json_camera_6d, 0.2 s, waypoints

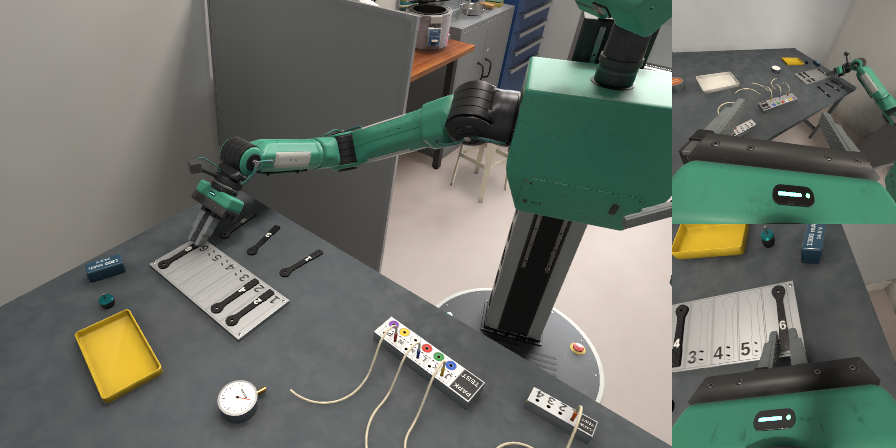R -308 33 1072, -48 88 3, -74 -42 52, 15. L 463 35 699, -96 27 11, -10 -66 75, 110. Base. Camera 721, 0 -78 -62
{"right": {"position": [-0.308, 0.033, 1.072], "rotation": [-0.471, -0.226, -0.853, -0.743, -0.420, 0.521], "gripper": 0.015}, "left": {"position": [0.463, 0.035, 0.699], "rotation": [-0.278, -0.701, -0.657, -0.101, -0.659, 0.746], "gripper": 0.110}, "base": [0.000, 0.000, 0.000]}

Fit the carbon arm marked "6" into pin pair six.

{"right": {"position": [-0.308, 0.035, 1.074], "rotation": [-0.469, -0.229, -0.853, -0.743, -0.420, 0.521], "gripper": 0.000}, "left": {"position": [0.463, 0.035, 0.699], "rotation": [-0.277, -0.701, -0.657, -0.101, -0.658, 0.746], "gripper": 0.110}, "base": [0.000, 0.000, 0.000]}
